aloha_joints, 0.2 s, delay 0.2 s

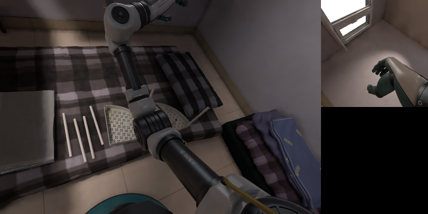R joints 72 7 70 -90 -75 60, 697 -450 776, 5 -90 -43, 20 -42 89, 40, tips 15 19 124, 21 74 126, 4 75 126, -13 75 122, -28 77 109. Torso joints 13. Base. Head -36 35. Camera 301 -55 1021, 29 -49 -83, -51 -81 30
[1.263, 0.125, 1.222, -1.574, -1.308, 1.048, 0.42, 0.015, 0.019, 0.124, 0.021, 0.074, 0.126, 0.004, 0.075, 0.126, -0.013, 0.075, 0.122, -0.028, 0.077, 0.109, 0.013, 0.000, 0.000, 0.000, -0.635, 0.604]

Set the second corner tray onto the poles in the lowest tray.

[1.570, 0.068, 1.167, -1.392, -1.428, 0.971, 0.42, 0.015, 0.019, 0.125, 0.021, 0.074, 0.126, 0.004, 0.075, 0.126, -0.013, 0.075, 0.122, -0.027, 0.077, 0.109, 0.013, 0.000, 0.000, 0.000, -0.634, 0.604]
